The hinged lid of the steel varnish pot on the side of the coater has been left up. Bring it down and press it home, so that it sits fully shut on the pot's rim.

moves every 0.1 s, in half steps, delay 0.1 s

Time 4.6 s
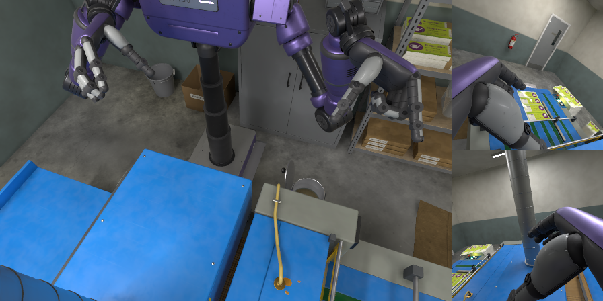C554 R414639428557557441453463420168t526481716i537682718m507683719r478684713l451681680e320708515 L587641373467547418408504540120t526519716i527322719m511424630r483430616l463432604e600726464

R503458502e510482510 L502460501e472468488
R503460502e512484511 L500462503e471470489
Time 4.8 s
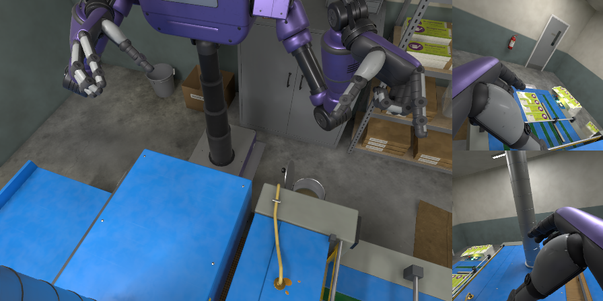C554 R414634428557557441453463420168t526481716i537682718m507683719r478684713l451681680e321705515 L587637373466547418408504540120t526519716i527322719m511424630r483430616l463432604e598723462

R502464504e511488515 L502464504e466474493
R502470504e511492520 L502468504e464478499
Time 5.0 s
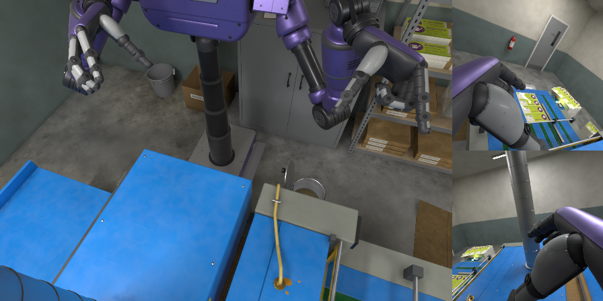C554 R414631428557557441454463420168t526481716i537682718m507683719r478684713l451681680e323702515 L587633373466547418408504540120t526519716i527322719m511424630r483430616l463432604e595719462

R502478504e512500518 L502476504e465486497
R502486504e514510512 L502486504e464494492
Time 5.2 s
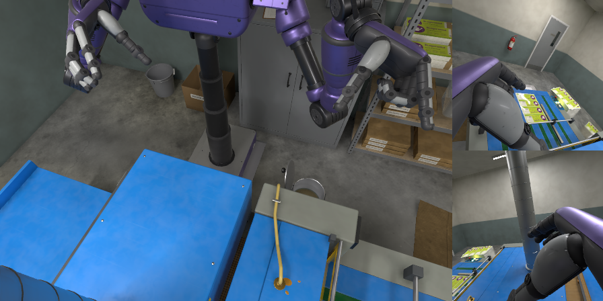C554 R414628428557557441454463420168t526481716i537682718m507683719r478684713l451681680e325701516 L587631373466547418408504540120t526519716i527322719m511424630r483430616l463432604e592717461

R503492502e513516509 Le468502490
hold
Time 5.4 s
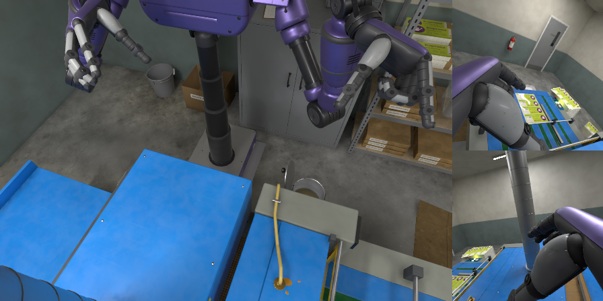C554 R414628428557557441453463420168t526481716i537682718m507683719r478684713l451681680e327701516 L587630373466547418408504540120t526519716i527322719m511424630r483430616l463432604e589717460

hold
hold
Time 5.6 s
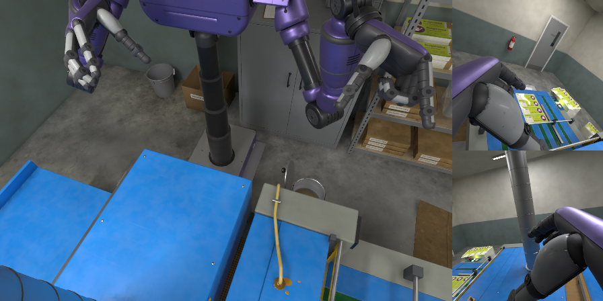C554 R414628428557557441453463420168t526481716i537682718m507683719r478684713l451681680e327701515 L587630373467547418408504540120t526519716i527322719m511424630r483430616l463432604e589717460

L498516486504500491500t500497501i500505501
L490542466510498483500t500489502i500513501
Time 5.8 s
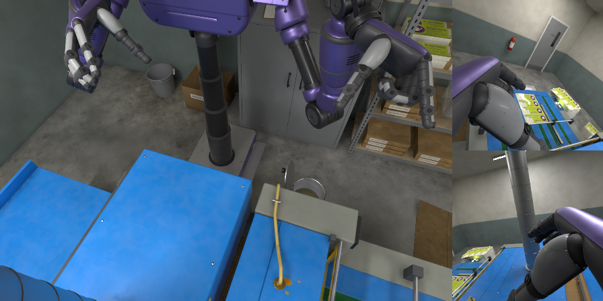C554 R414627428557557441453463420168t526481716i537682718m507683719r478684713l451681680e327701515 L587632372468549419409506540118t526518716i527325720m511424630r483430616l463432604e590717461

R502498501 L483568448514496473500
L476584444517494466500t500488500i500505498e533516543
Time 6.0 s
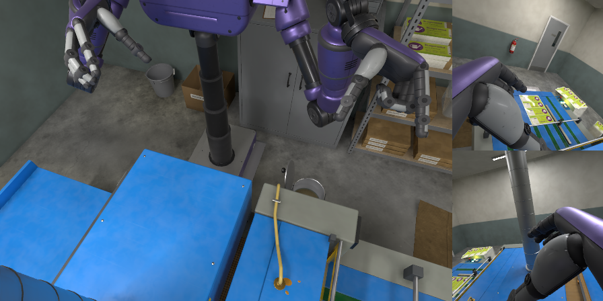C554 R414627428557557440453463420168t526481716i537682718m507683719r478684713l451681680e327701515 L585639366474556421409513539103t527509718i527335720m511424630r483430616l463432604e593719465

L469598454519494459500t500490500i500507499e542512545
L462606468518496454500t500490500i500511500e538510544
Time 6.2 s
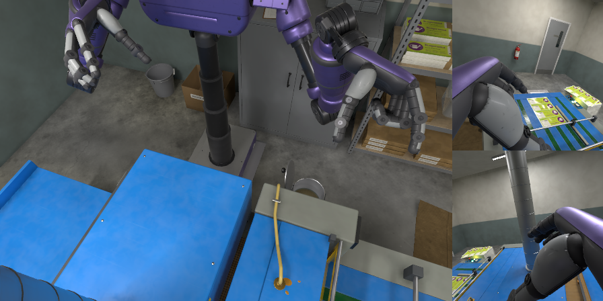C554 R414628428557557441453463420168t526481716i537682718m507683719r478684713l451681680e327701515 L583651360487566426411524538095t527502718i527338719m511424630r483430616l463432604e598720470

L452612485515498454500t499490500i499512500e531514546
L444612502511498454500t499490500i499512500e526514546
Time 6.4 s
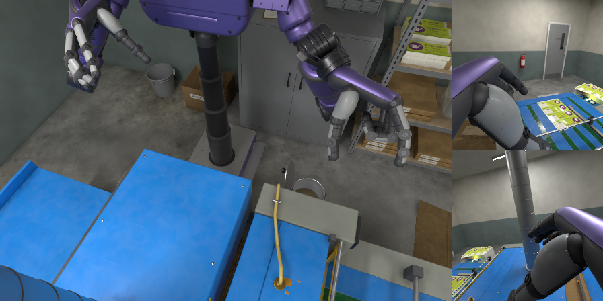C554 R414627428557557440453463420168t526481716i537682718m507683719r478684713l451681680e327701515 L579663358501571430416538537084t526495718i526347720m511424630r483430616l463432604e603721476

L438610525508500457500t500491500i500511500e521516547
L435604542506504460500t500491500i500511500e515516545
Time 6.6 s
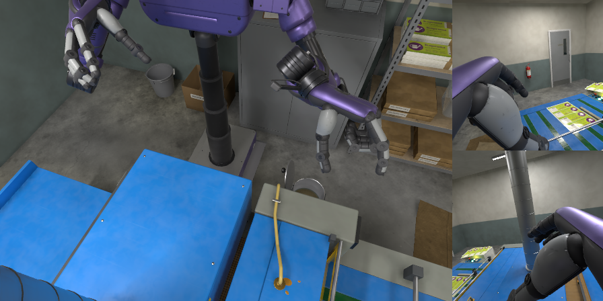C554 R414628428557557441453463420168t526481716i537682718m507683719r478684713l451681680e327701515 L573675361517572432423552536074t526489718i526354720m511424630r483430616l463432604e606723482

L435598557507506463500t500491500i500512500e510516541
L436598565507508466500t500491500i500512500e497524542
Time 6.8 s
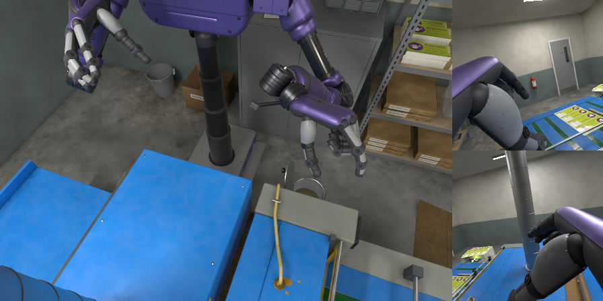C554 R414628428557557441453463420168t526481716i537682718m507683719r478684713l451681680e327701515 L566686367528568433433564537064t526483718i526362720m511424630r483430616l463432604e609724488

L437594568508510469500t500491500i500512500e473544559
L439594572509510470500t500490500i500506500e464548568
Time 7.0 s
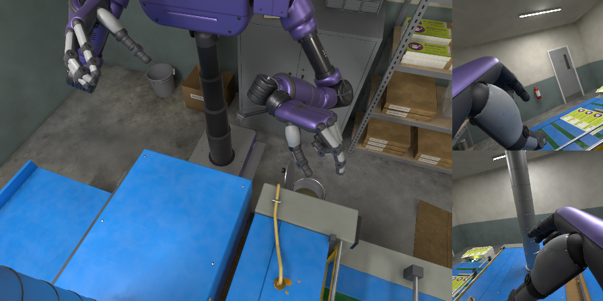C554 R414628428557557441453463420168t526481716i537682718m507683719r478684713l451681680e327701515 L560696374536565433443572539054t526477718i526370720m511424630r483430616l463432604e608729496

L440590578508510469500t500490500i500506500e450560592
L440588580508512469500t500489500e445560608
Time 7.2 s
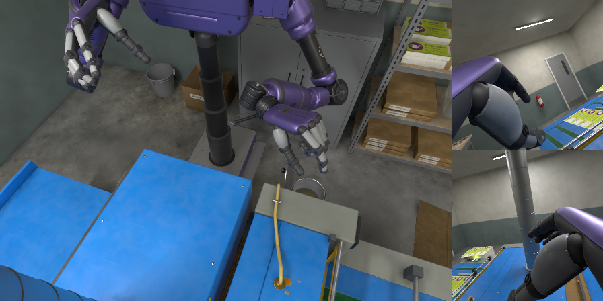C554 R414628428557557441453463420168t526481716i537682718m507683719r478684713l451681680e327701515 L553705382543560433454579542046t526471718i526372720m511424630r483430616l463432604e605734507

L441588583506512470500t500500499i500502500
L443586584502514470500t501492498i501511498m500500498r500499498l501500498
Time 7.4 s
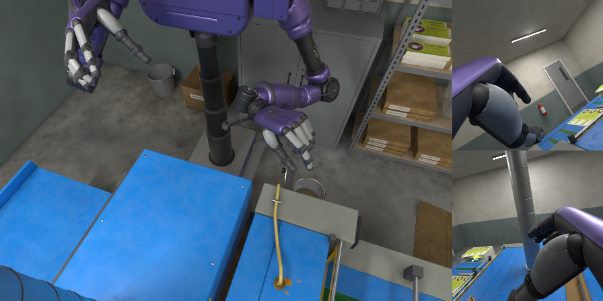C554 R414627428557557441453463420168t526481716i537682718m507683719r478684713l451681680e327701515 L547714391548556432466583544041t526466718i527374720m511424630r483430616l463432604e602738519

L444586585502516470500t500496500i500501500m500499500r500499500l501500500
L449586586502516470500t499495500i499499500e518496537
